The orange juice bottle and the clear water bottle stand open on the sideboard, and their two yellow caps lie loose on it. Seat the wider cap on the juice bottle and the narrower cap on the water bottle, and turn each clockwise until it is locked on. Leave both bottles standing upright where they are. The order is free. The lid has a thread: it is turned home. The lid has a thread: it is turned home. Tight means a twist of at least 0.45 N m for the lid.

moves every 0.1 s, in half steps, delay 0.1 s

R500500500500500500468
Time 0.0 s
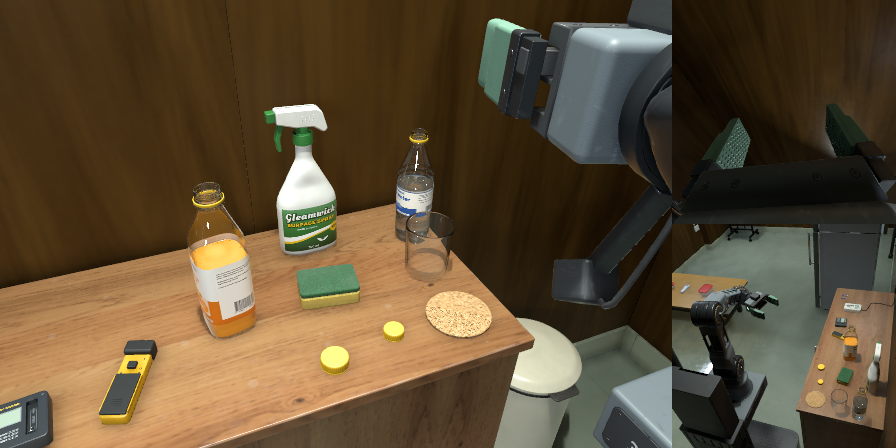C534 R535518329492507599400495493094e606481319

R497510504497502495500
R497524508489504490500
R494556513477510479500
R491592521462516466500
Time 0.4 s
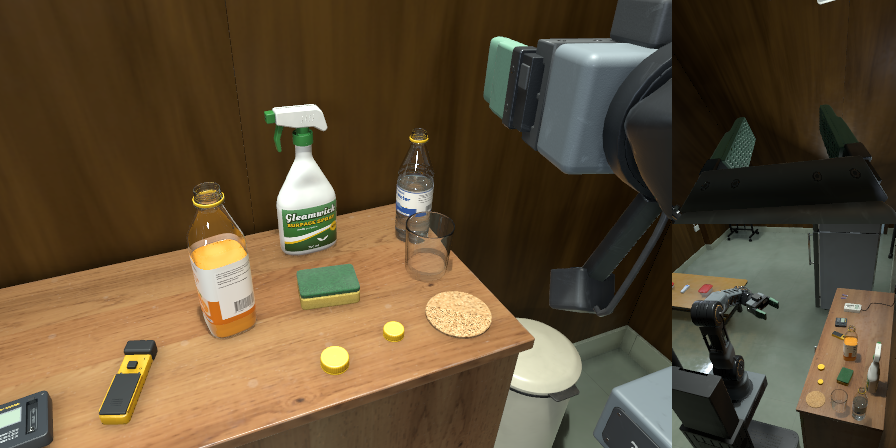C534 R535522330495513599400500495075e605481319

R491616521449520460500
R498624516439522463500
R501626506436524469500
R502624498433528476500
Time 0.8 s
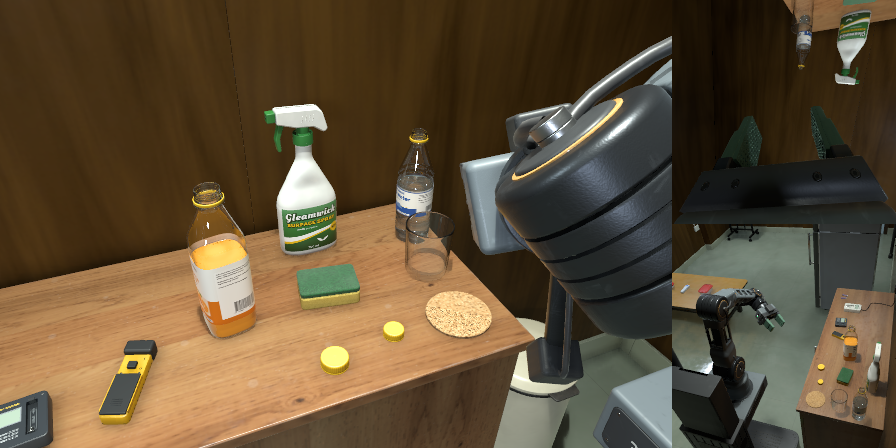C534 R533546334518548586404527505062e596482315

R497622490432530484500
R492616483430532494500
R485608478431534502500
R473600476434538511500
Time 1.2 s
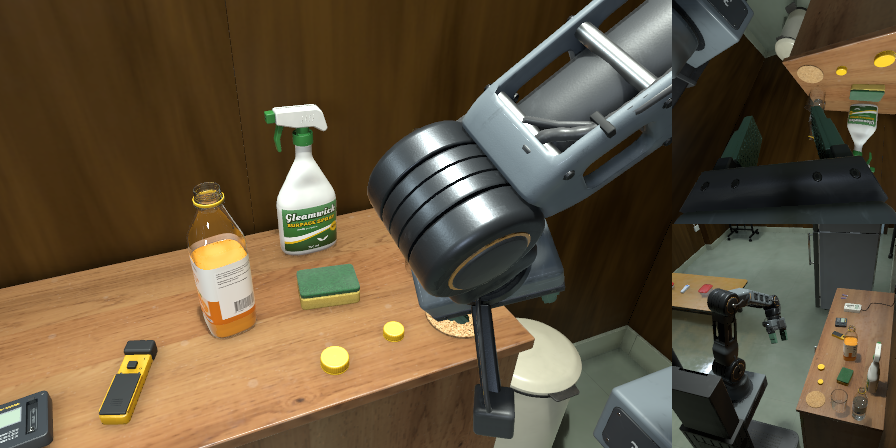C534 R532573332539579546409540508062e583484315

R460592482441542518500
R449586489446546525500
R437576503451550531500
R428570520458556537500
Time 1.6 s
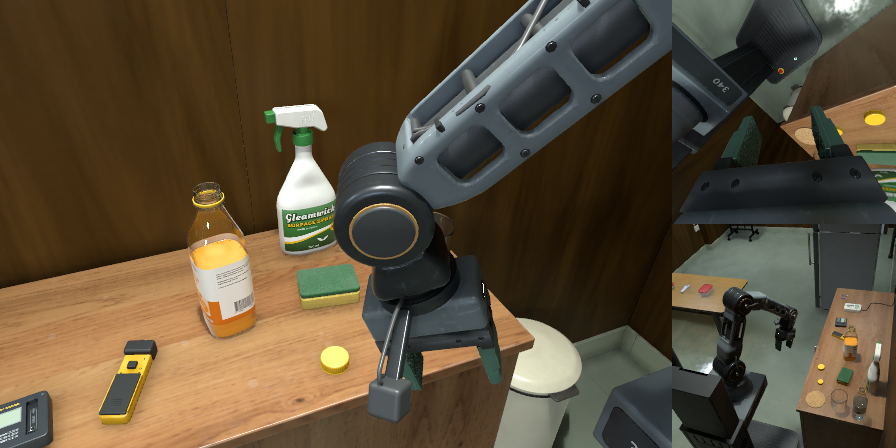C534 R523592329533594496408533521062e570488321

R423564542470558538500
R425562562478560539500
R432556581487562537500
R444552595494562531500
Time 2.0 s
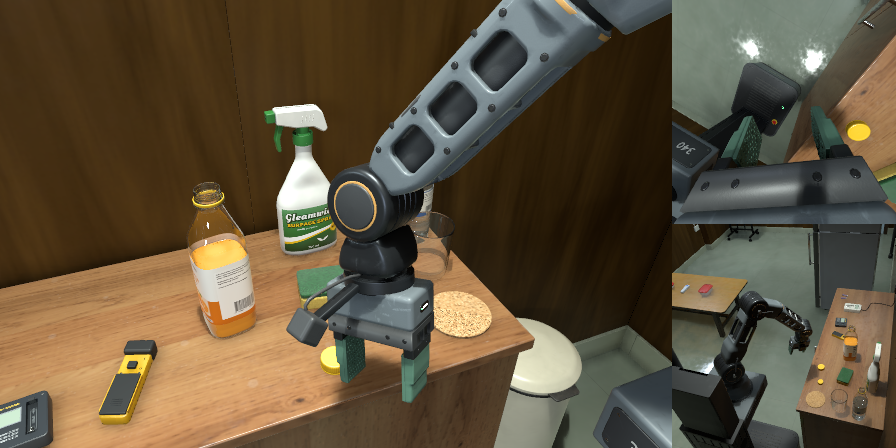C534 R507606339499595469418517554062e561495333

R459546601500558526500
R475544604505554521500
R487536591506544515500
R496528572505534509500
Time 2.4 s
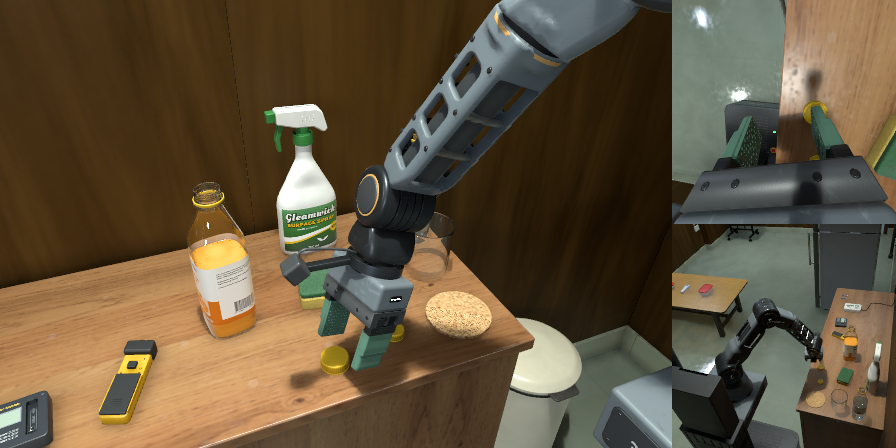C534 R500616361470592475445504583062e558502345

R500518546505522505500
R503510525504512503500
R501504510
R500500502
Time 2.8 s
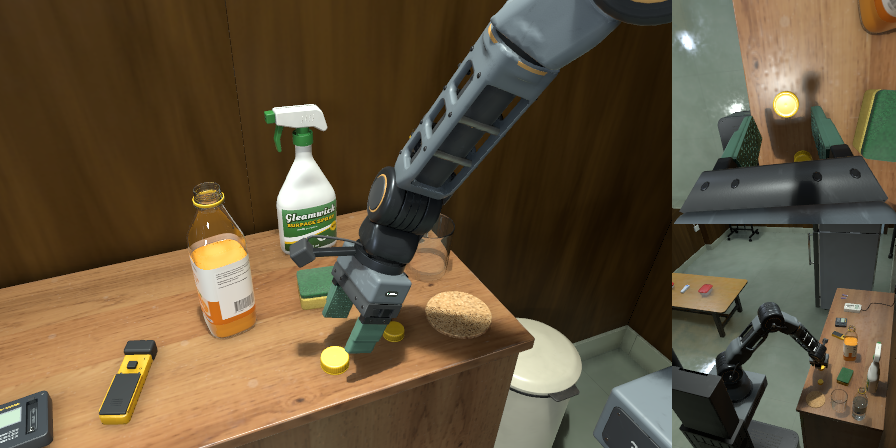C534 R500620370464592482457500590062e557505350

hold
hold
hold
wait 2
R494508497
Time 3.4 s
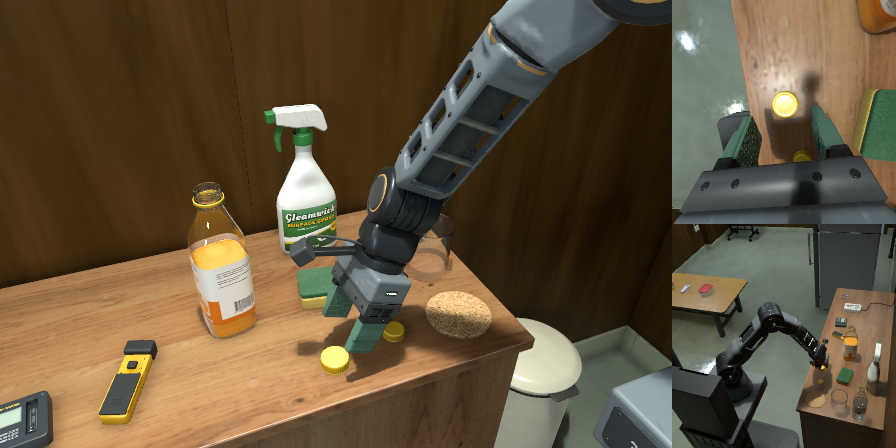C534 R499620370464592483457500590062e557505350

R487520494
R481532491
R477538491
R479538491
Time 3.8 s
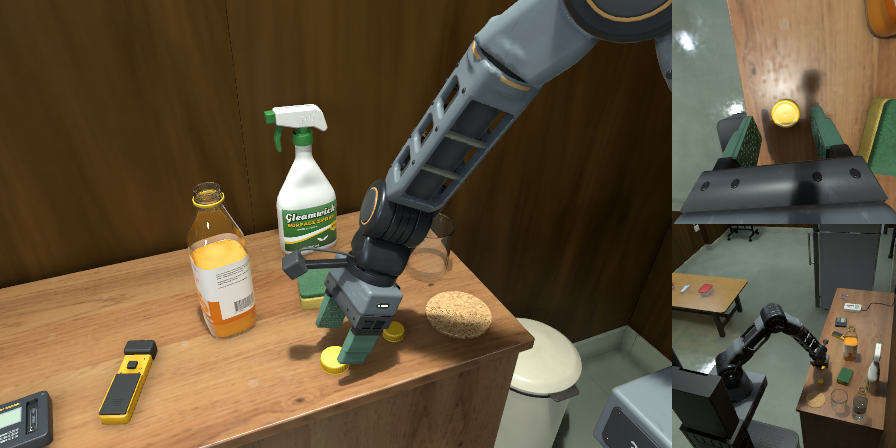C534 R496625369464592482457500590062e554508351

R485532494
R493520495
R496510497500502502500
hold
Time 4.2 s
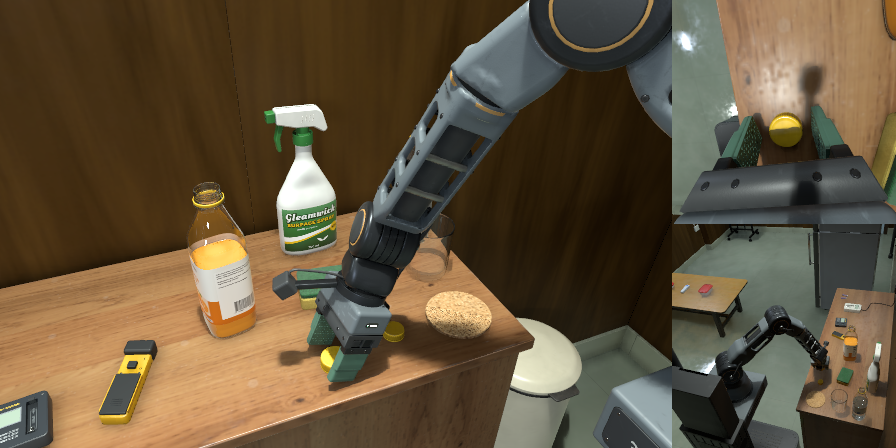C534 R494631367464591482457500590062e550513352

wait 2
R500500500500500500460
R500500500500500500460
R500500500500500500460
hold
